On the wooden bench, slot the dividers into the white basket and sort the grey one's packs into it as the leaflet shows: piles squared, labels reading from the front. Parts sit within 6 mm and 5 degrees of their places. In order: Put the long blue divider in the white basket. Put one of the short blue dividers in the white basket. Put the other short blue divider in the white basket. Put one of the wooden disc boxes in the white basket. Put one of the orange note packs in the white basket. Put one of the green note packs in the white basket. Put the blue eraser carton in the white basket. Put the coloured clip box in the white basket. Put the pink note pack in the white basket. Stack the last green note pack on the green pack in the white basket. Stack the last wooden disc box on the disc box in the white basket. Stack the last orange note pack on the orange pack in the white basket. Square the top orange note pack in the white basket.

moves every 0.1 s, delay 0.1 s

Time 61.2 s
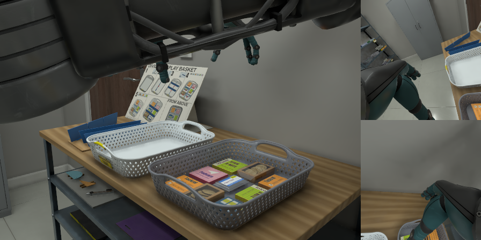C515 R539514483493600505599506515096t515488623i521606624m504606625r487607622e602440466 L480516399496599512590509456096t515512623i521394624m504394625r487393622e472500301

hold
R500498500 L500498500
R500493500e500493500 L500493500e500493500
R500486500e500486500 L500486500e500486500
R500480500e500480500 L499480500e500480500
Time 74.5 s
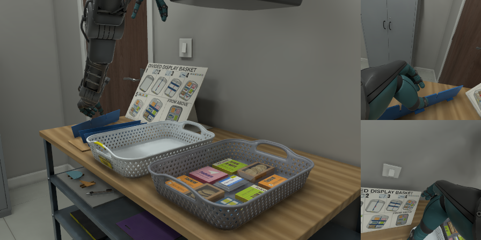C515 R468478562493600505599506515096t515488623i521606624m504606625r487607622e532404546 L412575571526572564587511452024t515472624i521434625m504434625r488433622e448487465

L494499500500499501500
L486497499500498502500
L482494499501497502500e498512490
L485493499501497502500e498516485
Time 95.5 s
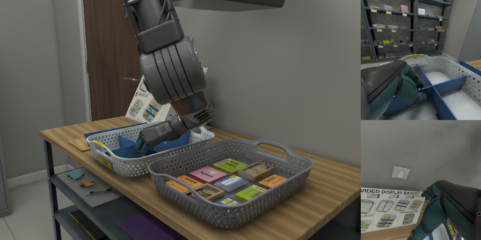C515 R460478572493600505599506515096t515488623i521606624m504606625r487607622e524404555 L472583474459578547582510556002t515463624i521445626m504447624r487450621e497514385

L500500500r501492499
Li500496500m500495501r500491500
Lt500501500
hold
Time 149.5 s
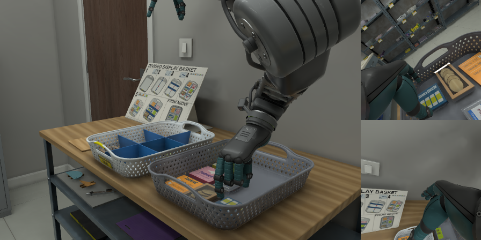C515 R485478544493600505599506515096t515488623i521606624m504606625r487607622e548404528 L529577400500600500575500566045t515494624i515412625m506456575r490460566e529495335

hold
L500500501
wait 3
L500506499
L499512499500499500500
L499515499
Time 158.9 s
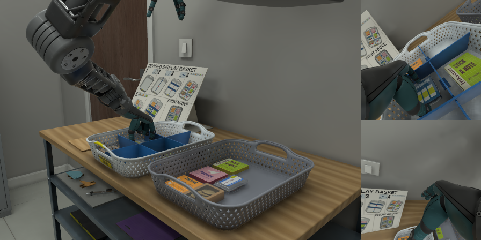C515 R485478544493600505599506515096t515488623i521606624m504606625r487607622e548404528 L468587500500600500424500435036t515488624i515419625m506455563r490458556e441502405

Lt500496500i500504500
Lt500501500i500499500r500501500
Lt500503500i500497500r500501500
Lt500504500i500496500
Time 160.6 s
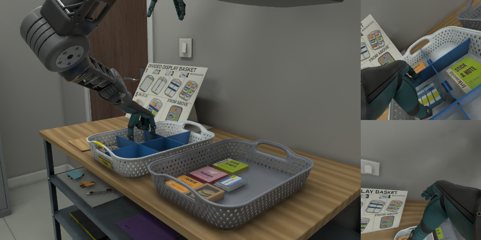C515 R485478544493600505599506515096t515488623i521606624m504606625r487607622e548404528 L468577499499600500424500435043t515493624i515413625m506456567r490459559e437499402

L518469481t500501500i500498500m500500506r500501506
L528483469m500500504
L534494463t500503500i500498500m500500503r500500503
L536500460t500502500
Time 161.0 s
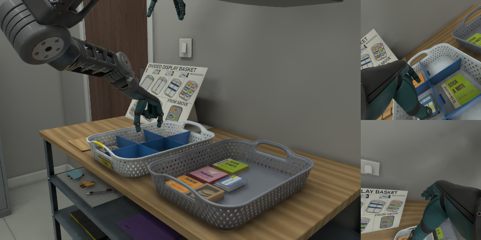C515 R485478544493600505599506515096t515488623i521606624m504606625r487607622e548404528 L477569490499600500424500435045t515494624i515412625m506457573r490460565e433496395

L536500460t500503500i500498500
L536501460500499500500
L536501461t500503500i500497500
L536501460t500502500
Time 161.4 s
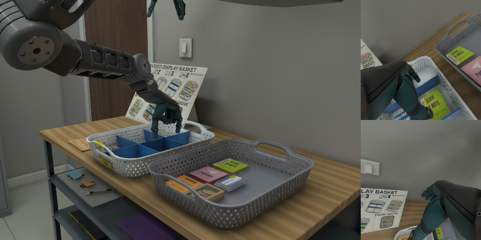C515 R485478544493600505599506515096t515488623i521606624m504606625r487607622e548404528 L495569472500600501425500434049t515497625i515409625m506457574r490460566e435498380

L536500460t500502500i500498500
L536500460499500500500
L536500461t500503500i500498500
L536501460t500502500
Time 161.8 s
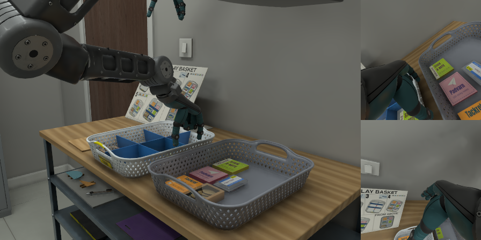C515 R485478544493600505599506515096t515488623i521606624m504606625r487607622e548404528 L508569457500600500425500434052t515499625i514407625m506457574r490460566e438500372

L536501460t500503500i500497500
L537501460
L535502462t500502500
L531507466
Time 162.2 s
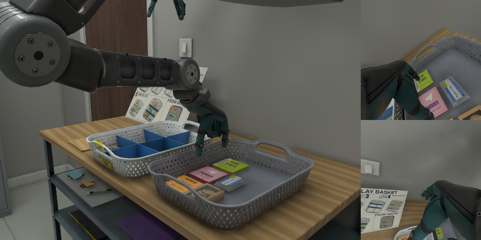C515 R485478544493600505599506515096t515488623i521606624m504606625r487607622e548404528 L526569438500600500425500434057t515503624i514404625m506457574r490460566e446503358

L525514472
L516518483
L507518492
L501512498
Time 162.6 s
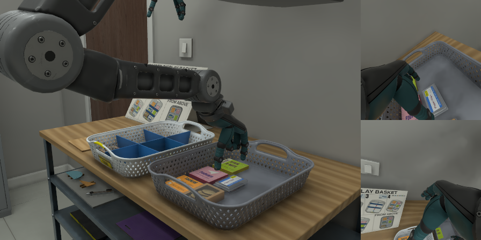C515 R485478544493600505599506515096t515488623i521606624m504606625r487607622e548404528 L533576430500600500425500434058t515503624i514404625m506457574r490460566e452505354

hold
L500500500
hold
L500501500500499500500
L501506501
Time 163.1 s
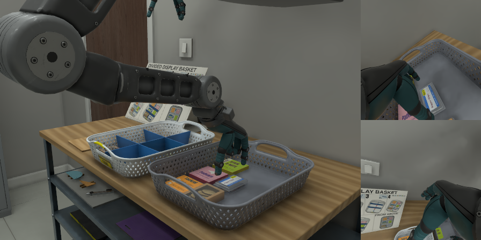C515 R485478544493600505599506515096t515488623i521606624m504606625r487607622e548404528 L533577430500600500425500434058t515503624i514404625m506457574r490460566e452505354

L501511501500500500500
L501514501
L500515500
L500514500
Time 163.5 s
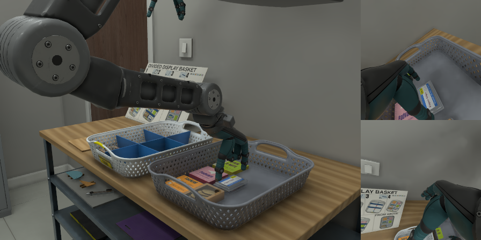C515 R485478544493600505599506515096t515488623i521606624m504606625r487607622e548404528 L534582430500600500425500434058t515503624i514404625m506457574r490460566e453506355

L501512500
L500511500
L500510500
L500506500
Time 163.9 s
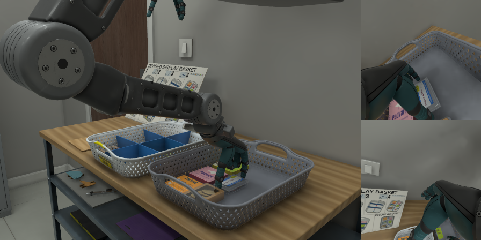C515 R485478544493600505599506515096t515488623i521606624m504606625r487607622e548404528 L534587430500600500425500434058t515503624i514404625m506457574r490460566e455507356

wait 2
Lt500495500i500504500
hold
Li500504500
Lt500496500i501504500
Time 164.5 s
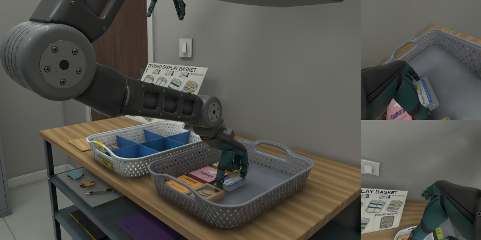C515 R485478544493600505599506515096t515488623i521606624m504606625r487607622e548404528 L534588430500600500425500434052t515499624i514408625m506457574r490460566e455508356

Lt500498500i501502500
Lt500492501i500507501m500500498r500500498
Lt500486501i500513501m500500497r500500497
Lt501485501i501515501m500500497
Lt501486500m500500497r500500497
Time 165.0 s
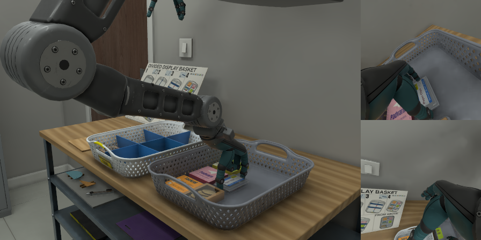C515 R485478544493600505599506515096t515488623i521606624m504606625r487607622e548404528 L534588430500600500425500434050t515497625i515409626m506457572r490460564e455508356

Li501514500m500500497r500500497
Lm500500497
Lm500500497r500500497
hold
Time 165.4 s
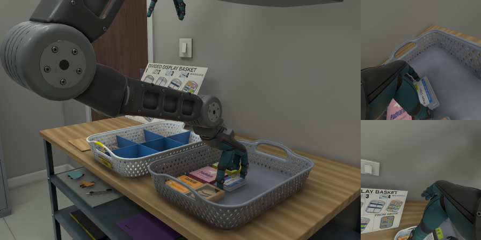C515 R485478544493600505599506515096t515488623i521606624m504606625r487607622e548404528 L534588430500600500425500434049t515497625i515410626m506457568r490460561e455508356

L500499500m500500497r500499497
L500491500
L500481500m500500497r500499498e493495499
L500468500
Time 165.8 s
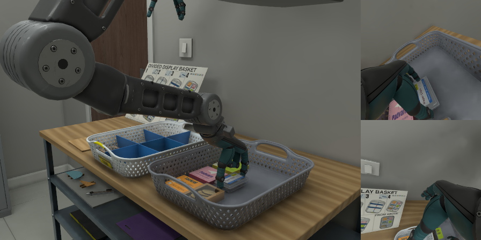C515 R485478544493600505599506515096t515488623i521606624m504606625r487607622e548404528 L534584430500600500425500434049t516497625i515410626m506456565r490459557e454507355

L498460501500501500500
L491461504500506500500m500499499r500499499
L482468508500512500500
L476481512500517500500
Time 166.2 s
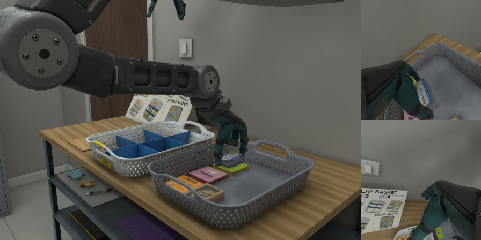C515 R485478544493600505599506515096t515488623i521606624m504606625r487607622e548404528 L530568432500600500420500440050t516497625i515410626m506456563r490458556e446502357

L474492513500519500500
L472498513499520500500
L471499513499520499500
L471500514499520499500
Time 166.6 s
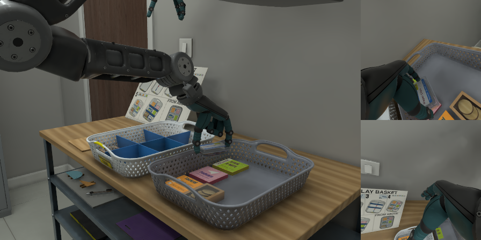C515 R485478544493600505599506515096t515488623i521606624m504606625r487607622e548404528 L518566437500600500406500466050t516497625i515410626m506456563r490457556e434496368

L472500514500519500500
L472499514500519500500
L472499513499520499500
L472499513499520499500
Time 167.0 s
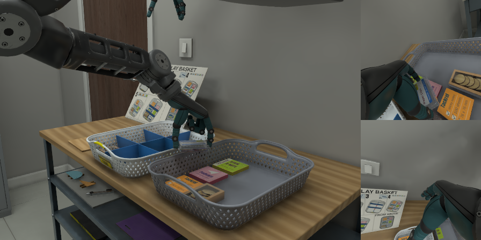C515 R485478544493600505599506515096t515488623i521606624m504606625r487607622e548404528 L506566443500600500400500494050t516497625i515410626m506456563r490457556e428490377

L472500513500520500500
L472500513500519500500
L471500513500519500500
L471499514500520500500
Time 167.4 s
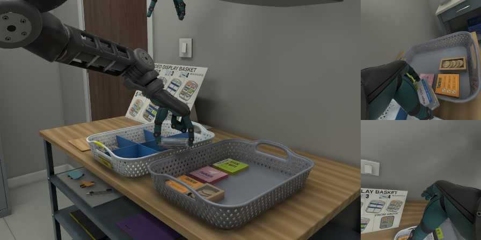C515 R485478544493600505599506515096t515488623i521606624m504606625r487607622e548404528 L494566448500600500403500523050t516497625i515410626m506456563r490457556e426488385

L471500513500520500500
L472500513500520500500
L472500513500519501500
L472500514500519501500
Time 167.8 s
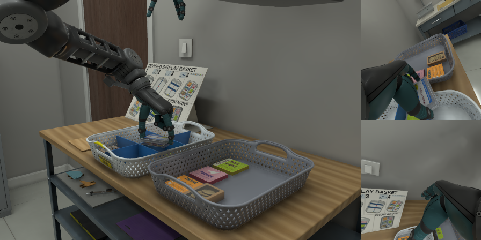C515 R485478544493600505599506515096t515488623i521606624m504606625r487607622e548404528 L483566453501600501412500547050t516497625i515410626m506456563r490457556e426487392

L472501513499519500500e500493524
L474504512499518500500
L476508511500516500500
L484514507500512501500
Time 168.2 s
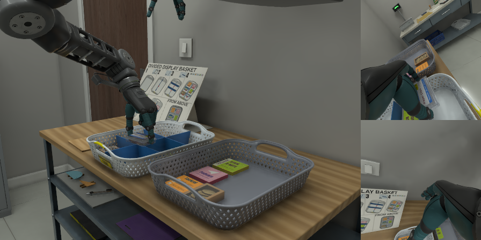C515 R485478544493600505599506515096t515488623i521606624m504606625r487607622e548404528 L471568458501600500428501569050t516497625i515410626m506456563r490457556e426485401

L491517504500507501500
L497512501
L499504500
hold
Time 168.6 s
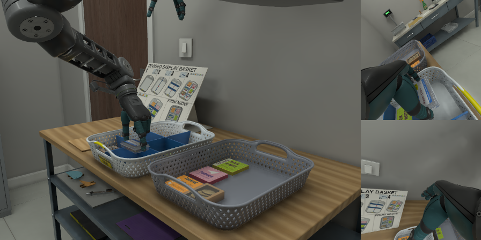C515 R485478544493600505599506515096t515488623i521606624m504606625r487607622e548404528 L468573459500600500434500575050t516497625i515410626m506456563r490457556e428486405

hold
L500507501
L500515501
L501524500
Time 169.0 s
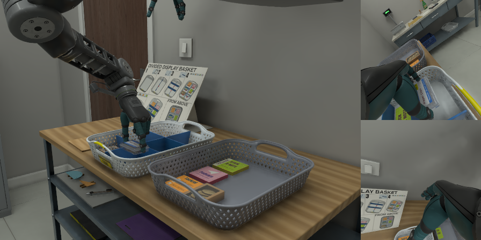C515 R485478544493600505599506515096t515488623i521606624m504606625r487607622e548404528 L468576460500600500434500575050t516497625i515410626m506456563r490457556e429487406

L500527499
L500525499
L500519500
L500513500
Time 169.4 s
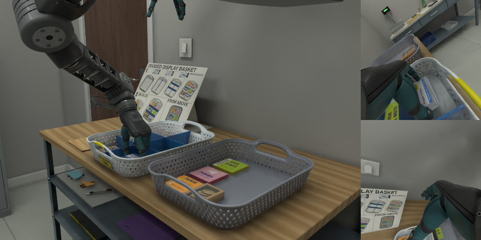C515 R485478544493600505599506515096t515488623i521606624m504606625r487607622e548404528 L468585459500600500434500575050t516497625i515410626m506456563r490457556e432491408

L500509500t500489500i500510500
L500505500t500496500i500503500
Lt500501500i500499500
L500501500t500503500i500497500
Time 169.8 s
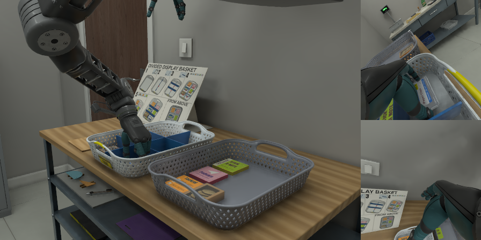C515 R485478544493600505599506515096t515488623i521606624m504606625r487607622e548404528 L468589459500600500434500575051t515498624i515408625m506456563r490457556e434493409

hold
hold
Li500499500m500501504r500501503
Lt500501500m500501507r500502506
Li500499500m500501508r500502508
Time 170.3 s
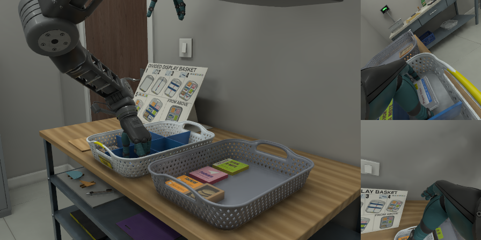C515 R485478544493600505599506515096t515488623i521606624m504606625r487607622e548404528 L468589459500600500434500575055t515501624i515406625m506456565r490458557e434493409

Lm500500506
Lm500500504r500500504
L500498500m500500503
L500492500
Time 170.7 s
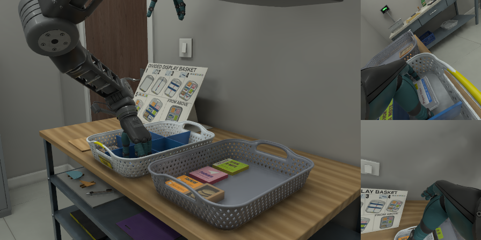C515 R485478544493600505599506515096t515488623i521606624m504606625r487607622e548404528 L468589459500600500434500575056t515502624i515405625m506457572r490460564e434493409

L500483500r500500501
L500472500e487486496
L501464500
L510463497500501500500
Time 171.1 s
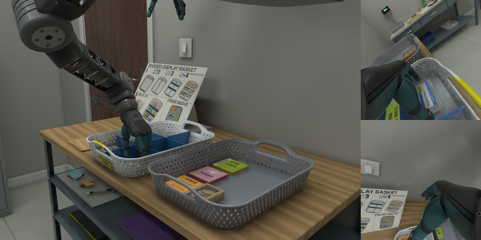C515 R485478544493600505599506515096t515488623i521606624m504606625r487607622e548404528 L468580459500600500434499575056t515502624i515405625m506457574r490460566e429488406

L523468492t499501500i500499500
L537481488
L544493486t500501500
L550500484
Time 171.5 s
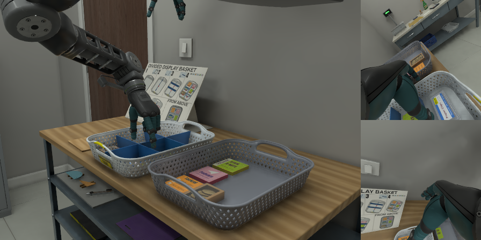C515 R485478544493600505599506515096t515488623i521606624m504606625r487607622e548404528 L476569457499600501435499576057t515502624i515404625m506457574r490460566e428486404

L550501483i500499500
L549500483e511511506
L550500484t500501500e512511509
L550500484
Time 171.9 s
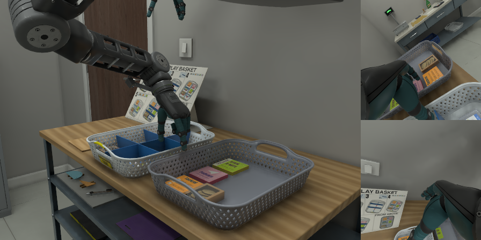C515 R485478544493600505599506515096t515488623i521606624m504606625r487607622e548404528 L500569449500600500435499576058t515503624i515403625m506457574r490460566e433492407

L548502484
L542509486500499500500
L533516489
L520519493
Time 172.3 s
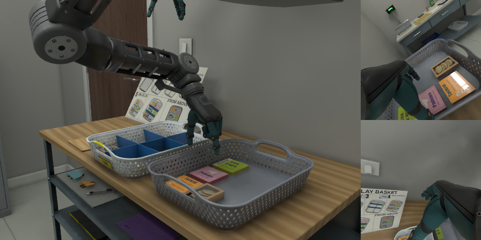C515 R485478544493600505599506515096t515488623i521606624m504606625r487607622e548404528 L520571443499600500434499575059t515504624i515403625m506457574r490460566e441499410

L508518497
L501511499
hold
hold
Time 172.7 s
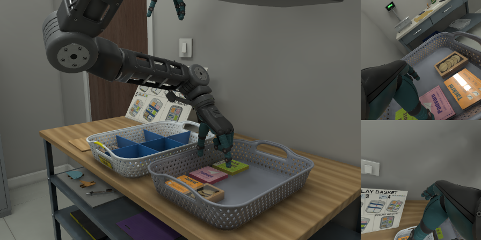C515 R485478544493600505599506515096t515488623i521606624m504606625r487607622e548404528 L523577442500600500434500575059t515504624i515403625m506457574r490460566e443502410

hold
L500508500
L500516500
L501519499
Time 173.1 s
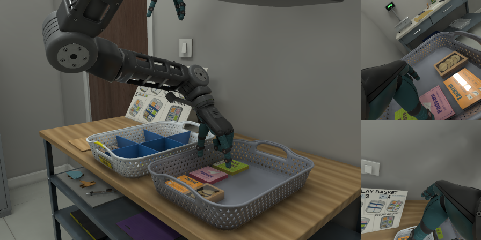C515 R485478544493600505599506515096t515488623i521606624m504606625r487607622e548404528 L523578442500600500434499575059t515504624i515403625m506457574r490460566e444502410

L501517500
L500514500
L500511500
L501507497
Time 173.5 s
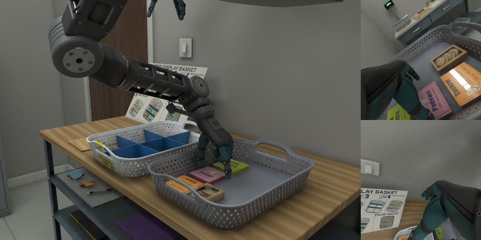C515 R485478544493600505599506515096t515488623i521606624m504606625r487607622e548404528 L523585442500600500434500575059t515504624i515403625m506457574r490460566e446504410

L503503495
L505501493
L507500491
L505498494t500497501
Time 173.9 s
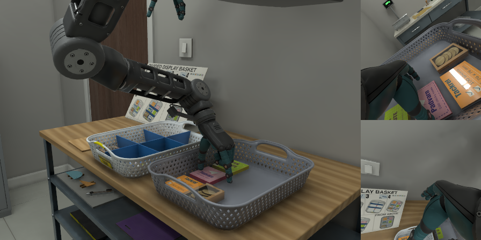C515 R485478544493600505599506515096t515488623i521606624m504606625r487607622e548404528 L525587440499600501434499575061t515506624i515403625m506457574r490460566e447505409

L501496499
L494496507t500497500
L490497512t500499500
L492499510t500501500
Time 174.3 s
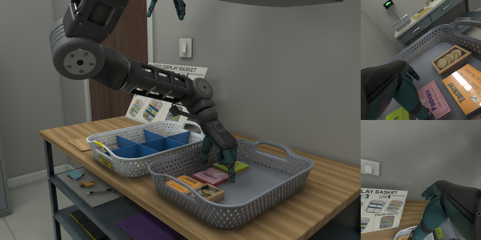C515 R485478544493600505599506515096t515488623i521606624m504606625r487607622e548404528 L525586440500600501434499575058t515503625i515403625m506457574r490460566e447505409

hold
L500500500
hold
hold
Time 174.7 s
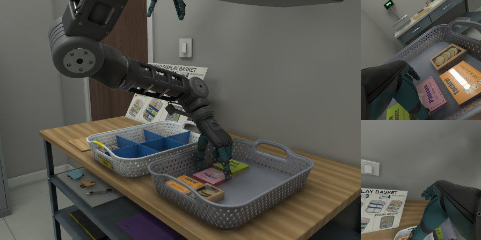C515 R485478544493600505599506515096t515488623i521606624m504606625r487607622e548404528 L523585442500600500434500575059t515504625i515403625m506457574r490460566e446504410

L500503499
L500507498
L500509498
L500508500
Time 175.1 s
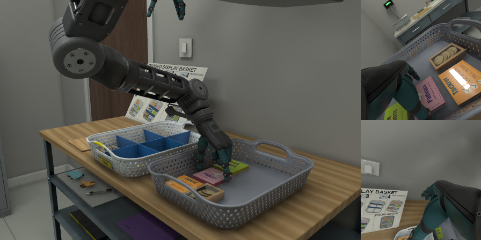C515 R485478544493600505599506515096t515488623i521606624m504606625r487607622e548404528 L523588442500600500434500575059t515504625i515403625m506457574r490460566e447505409

L500505500
L500502500
hold
Lt500497499i500505500
hold
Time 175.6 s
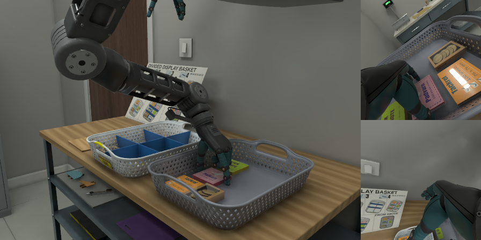C515 R485478544493600505599506515096t515488623i521606624m504606625r487607622e548404528 L523589442500600500434499575058t515504625i515403625m506457574r490460566e448505409

Lt500496500i500505500
Lt500494500i500505500
Lt500494500i500505500
Lt500496500i500503500
Lt500492501i501509501m500500498r500500498
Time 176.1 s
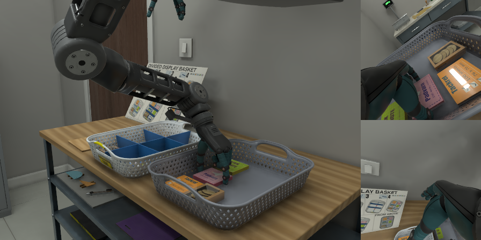C515 R485478544493600505599506515096t515488623i521606624m504606625r487607622e548404528 L523589442500600500434499575051t515499624i515409625m506457574r490460566e448505409

Lt500486501i501515501m500500497r500500497
Lt500484501i501516501m500500497
Lt501484500i501516500m500500497r500500497
Lm500500497r500500497
Lm500500497
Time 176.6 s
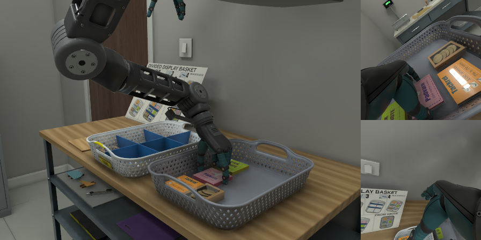C515 R485478544493600505599506515096t515488623i521606624m504606625r487607622e548404528 L523589442500600500434500575050t515498624i515410626m506457570r490460562e448505409

Lm500500497r500500497
L500499500
L500491500m500500497r500499497
L500481500
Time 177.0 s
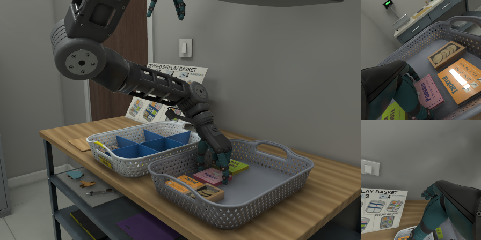C515 R485478544493600505599506515096t515488623i521606624m504606625r487607622e548404528 L523589442500600500434500575050t515498624i515410626m506457567r490459559e447505409

L500469501e488489503
L500460503m500499498r500499499
L496458514
L493464526
